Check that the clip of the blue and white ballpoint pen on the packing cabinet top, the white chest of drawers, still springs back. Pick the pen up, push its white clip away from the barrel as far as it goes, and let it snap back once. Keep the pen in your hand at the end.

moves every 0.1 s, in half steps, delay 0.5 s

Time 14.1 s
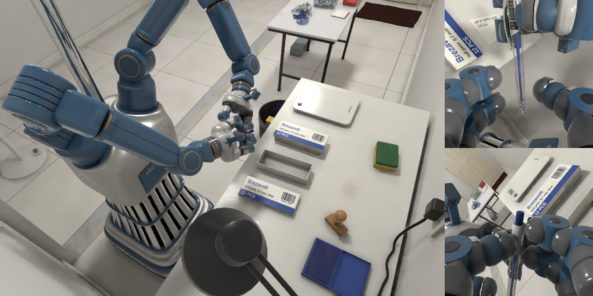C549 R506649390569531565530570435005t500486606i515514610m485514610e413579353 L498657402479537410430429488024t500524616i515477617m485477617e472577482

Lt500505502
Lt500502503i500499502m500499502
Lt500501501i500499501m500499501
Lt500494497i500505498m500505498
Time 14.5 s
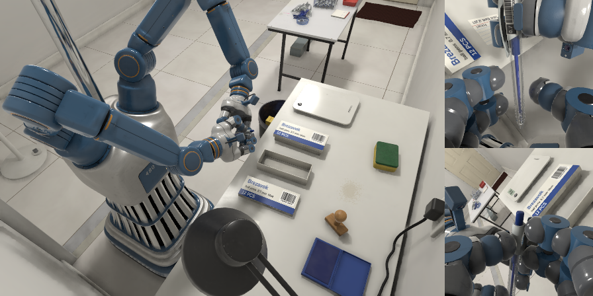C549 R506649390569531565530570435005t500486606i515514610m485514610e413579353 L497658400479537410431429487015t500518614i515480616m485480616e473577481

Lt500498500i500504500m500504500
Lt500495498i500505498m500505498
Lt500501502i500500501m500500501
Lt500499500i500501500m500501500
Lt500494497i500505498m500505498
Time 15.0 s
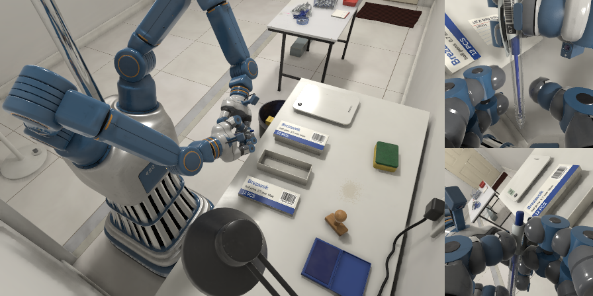C549 R506649390569531565530570435005t500486606i515514610m485514610e413579353 L497658400479537410430429487018t500520616i515479617m485479617e473577481

Lt500497501i500504501m500504501
Li500503501m500503501
Lt500500499i500501499m500501499
Lt500492494i500506495m500506495
Lt500486489i500511492m500511492
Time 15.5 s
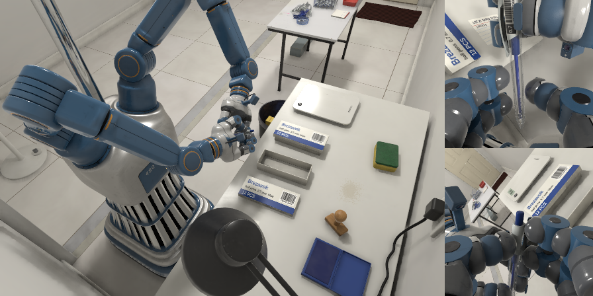C549 R506649390569531565530570435005t500486606i515514610m485514610e413579353 L497658400479537410430429487011t500517615i515483617m485483617e473577481

Lt500486490m500511493
Li500511493m500511493
hold
hold
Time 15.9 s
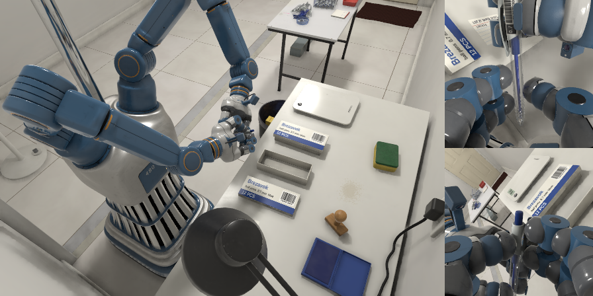C549 R506650390569531565530570435005t500486606i515514610m485514610e413579353 L497658400479537410430429487007t500515615i515486617m485486617e473577481

Ri499499500m501498499
Rt500500499i500499500m500501500
Rt500499500i500501500
Rt500498500i500502499m500502499
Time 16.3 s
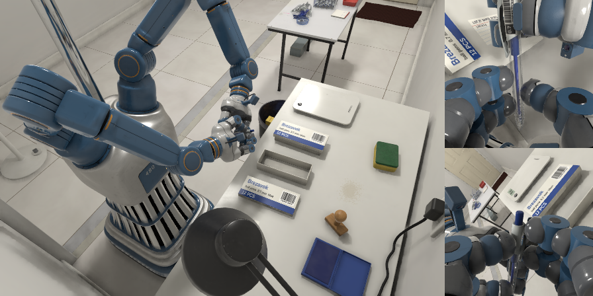C549 R506650390569531565530570435006t500486607i515514610m485514610e413579353 L497658400479537410430429487004t500513613i515486616m485487616e473577481

Rt500497500i500503499m500503499
Rt500496500i500504500m500503500
Rt500495501i500505500m500504500
hold
Rt500497501i500502500
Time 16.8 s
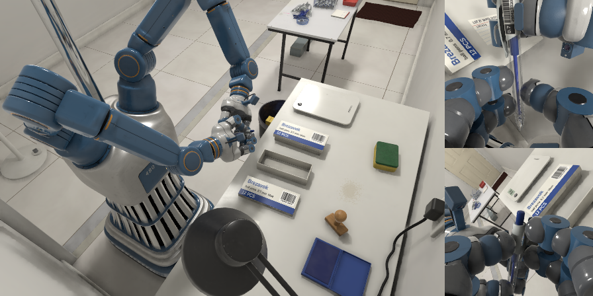C549 R506649390569531565530570435008t500485606i515515610m485515610e413579353 L497658400479537410430429487004t500513613i515486616m485487615e473577481

hold
R496498495502498499500t500494501i500505500m500505500 L500500500498502501500
R489496490505494497500t500491500i500509500m500509500 L500500500495506503500
R484500485511490495500t500492500 L500500500490510507500
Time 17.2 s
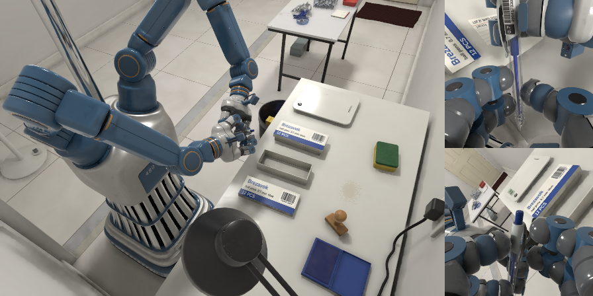C549 R506649390569531565530570435017t500480607i515520609m485519609e413579353 L497658400479537410430429487004t500513613i515486616m485487615e473577481

R486506484516488492500 L500500500485512509500
R490510487519484493500 L500500500483514510500
R494514492521482493500 L502500499481516511500
R497518493520484491500 L500500500481516511500
R502520495521484493500 L500500500481516511500
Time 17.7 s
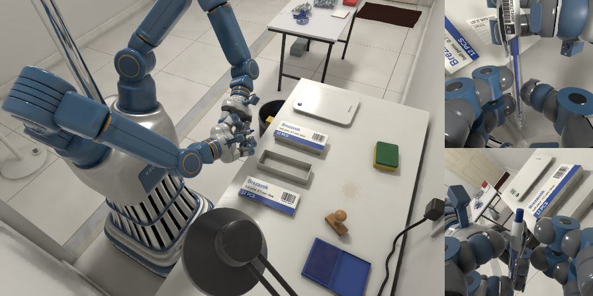C549 R505649389568528568532572438028t500474608i515525609m485524609e412581351 L497658400475534409431428492004t500513613i515486616m485487615e475580481

R505520497521484493500 L500500500481516511500
R510520502520484491500 L502502499481516511500
R508514503516488492500 L500502500486512509500
R503506501
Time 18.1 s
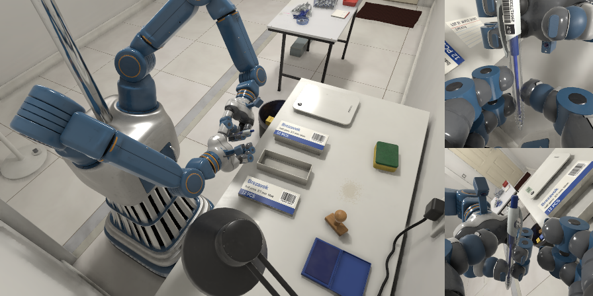C549 R503652386560513579543577454036t500470608i515528610m485528609e417590345 L498659400463519409438422509004t500513613i515486616m485487615e482588480

R498500501
hold
hold
R508504507500496500500
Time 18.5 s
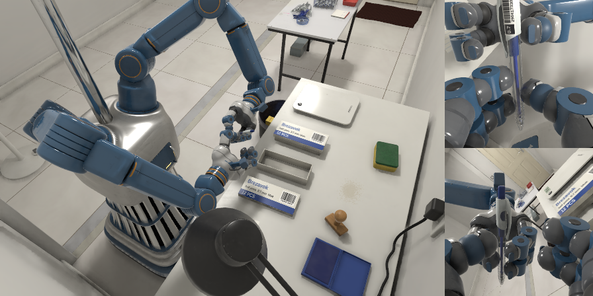C549 R504657386551497586553580471036t500470608i515529610m485529609e424603342 L498659400451503413447420527004t500513613i515486616m485487615e488597478

R515506513500490500500
R513506514
R509506509
R505504506
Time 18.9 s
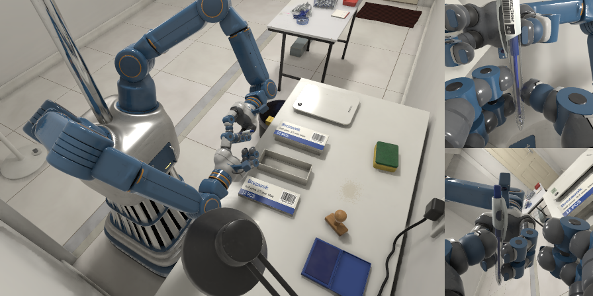C549 R504657386550495587554580473036t500470608i515529610m485529609e424604341 L498659400450502413448420528004t500513613i515486616m485487615e488597478

hold
R503504501
R503504501
R502504499
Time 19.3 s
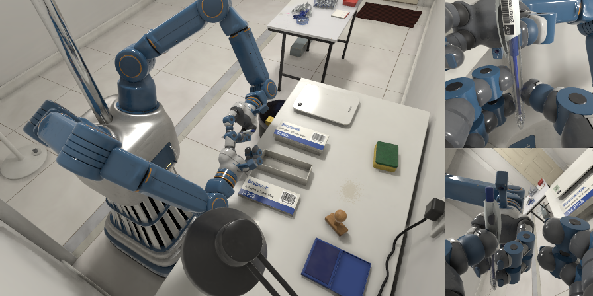C549 R507658388546495589555580476036t500470608i515529610m485529609e427607343 L498659400450502413448420528004t500513613i515486615m485487615e488597478

R501504497
R501506497
R502508495
R502508495t500501500
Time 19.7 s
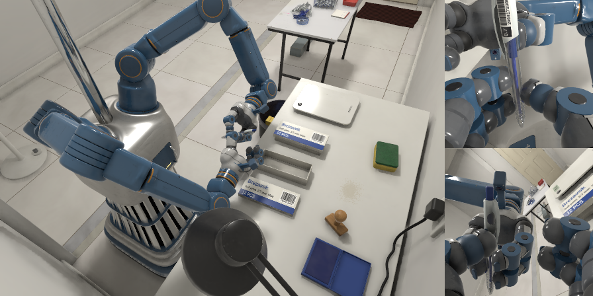C549 R508659388546495589555580476036t500470608i515529610m485529609e428608343 L498659400451502413448420528004t500513613i515486615m485486616e488597478

R502510495t500502500
R501510493 Lt500489492i501514492
R501510493t500503499e506506504
R501510493
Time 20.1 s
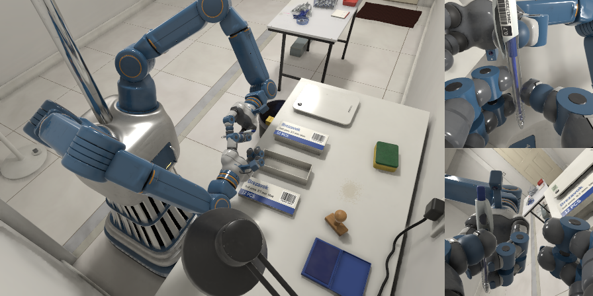C549 R508660388546495589555580476037t500469608i515529610m485529609e428609343 L498659400450502413448420528004t500512613i515486616m484487615e488597478

R500508496t500504498 Li502516491m502509495
R500506496t500505498
L498496501497502499500i503517489m502508495
Rt500506497
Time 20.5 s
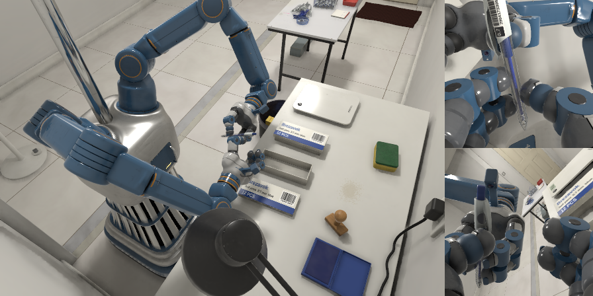C549 R509662386546495589555580476038t500468609i515529610m485529609e429610343 L498659400450502413448419528004t500512613i514484616m484488615e488597478

Rt500507497
hold
R497498499t500508496
R495494498
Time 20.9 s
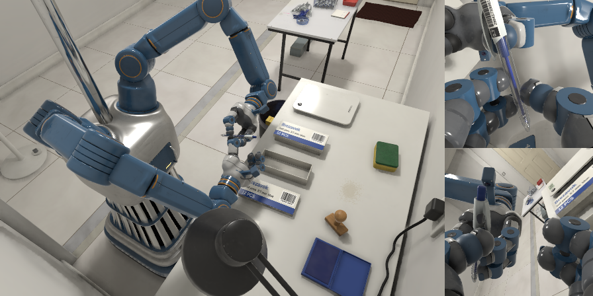C549 R509663386546495589555580476039t500467609i515529610m485529609e429611343 L498659400450502413448419528004t500512613i513483617m484489615e489597478

R492494493
R490494487500500500500 Lt499489493i504518489m502507496
R487496482t500506497
R484494479t500503499
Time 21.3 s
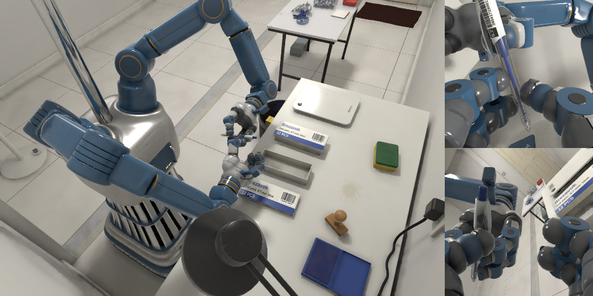C549 R508663386546495589555580476038t500468609i515529610m485529609e429611343 L498659400450502413448419528004t500512613i513483617m484489615e489598478

R478494468495504503500t500497502 Li501513491m500511493
R471496456489510505500t500495502
R459496446484512508500
R450496440481514511500t500496501i500502500m500502500
